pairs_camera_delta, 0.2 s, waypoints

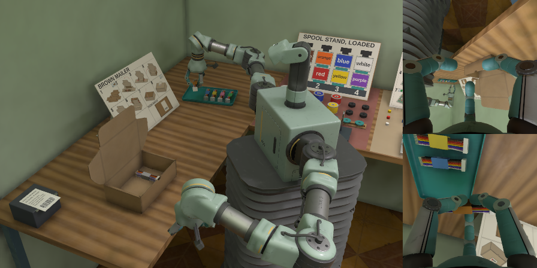R -22 -247 2098, -3 79 61, -57 49 -66, 16, tips 0 -13 144, 9 3 144, -22 11 146. L -38 245 1192, -13 39 91, -74 58 -35, 45, tips 0 31 133, 27 -15 132, -26 -15 133. Base. Camera 1817, -1 -84 -54

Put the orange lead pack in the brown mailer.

R: position x=-30 y=+75 z=-118 rotation rx=-0.6 ry=-14.9 rz=-9.6 grip=-16 thumb thumb_x=+0 thumb_y=+3 thumb_z=-1 index index_x=-14 index_y=+3 index_z=-5 middle middle_x=+19 middle_y=-8 middle_z=-9 | L: position x=+0 y=+0 z=+0 rotation rx=-0.2 ry=-0.2 rz=-0.2 grip=+1 thumb thumb_x=+0 thumb_y=+0 thumb_z=-1 index index_x=+1 index_y=-1 index_z=+1 middle middle_x=-1 middle_y=+0 middle_z=-1 | base forward=+0 left=+0 turn_left=+0.0
